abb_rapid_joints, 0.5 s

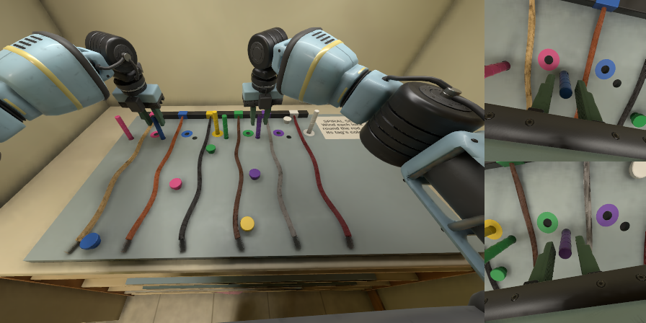R joints 128 7 -83 48 83 -93 37, 691 -85 890, 13 0 -99, 7 -100 0, 32. L joints 130 29 -87 59 -94 87 -155, 706 259 889, 19 -1 -98, -9 -100 -1, 32. Torso joints 292. Base. Head -3 47. Camera 229 -4 1192, 68 -4 -73, -5 -100 0
T_ROB_R: MoveAbsJ [128.2,7.1,-82.6,48.3,82.9,-92.6,37.0], vmax, fine, tool0;
T_ROB_R: g_MoveTo 31.8;
T_ROB_L: MoveAbsJ [129.6,29.2,-87.3,59.0,-93.7,87.0,-155.3], vmax, fine, tool0;
T_ROB_L: g_MoveTo 31.8;
Set_torso [291.8];
Set_base [0.0,0.0,0.0];
Set_head [-3.0,47.1];

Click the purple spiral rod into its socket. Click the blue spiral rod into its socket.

T_ROB_R: MoveAbsJ [128.2,7.1,-82.6,48.4,82.9,-92.6,37.0], vmax, fine, tool0;
T_ROB_R: g_MoveTo 0.0;
T_ROB_L: MoveAbsJ [129.5,29.1,-87.3,59.0,-93.8,86.9,-155.2], vmax, fine, tool0;
T_ROB_L: g_MoveTo 0.0;
Set_head [-3.1,46.9];
